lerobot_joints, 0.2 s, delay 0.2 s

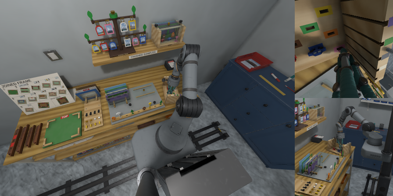R joints 54 -29 58 97 -5 51 30, 437 -230 66, -24 22 -95, -95 -27 18, 11. Torso joints 863. Camera 5 145 863, 51 -18 -84, -34 -94 0
{"j1.pos": 54.4, "j2.pos": -29.2, "j3.pos": 58.2, "j4.pos": 96.5, "j5.pos": -5.2, "j6.pos": 50.9, "j7.pos": 30.3, "grip.pos": 9, "t1.pos": 862.8}

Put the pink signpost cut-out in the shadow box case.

{"j1.pos": 54.5, "j2.pos": -28.7, "j3.pos": 58.7, "j4.pos": 95.8, "j5.pos": -5.6, "j6.pos": 51.3, "j7.pos": 29.8, "grip.pos": 0, "t1.pos": 862.7}
